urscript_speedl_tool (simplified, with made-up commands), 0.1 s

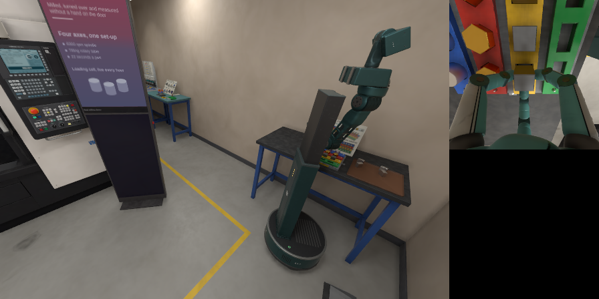R 837 706 1320, 2 100 -1, -96 1 -27, 29, tips 0 -25 151, 22 13 152, -16 9 150. Base. Camera 775, 2 50 87, 100 -4 0

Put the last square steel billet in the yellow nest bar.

speedl(in_tool([-0.001, -0.001, 0.028, 0.00, 0.00, 0.00]), a=5)
rq_move(230)
set_thumb([0.000, 0.000, 0.000])
set_index([0.000, -0.010, -0.002])
set_middle([0.000, 0.000, 0.000])
set_base([0.000, 0.000, 0.00])
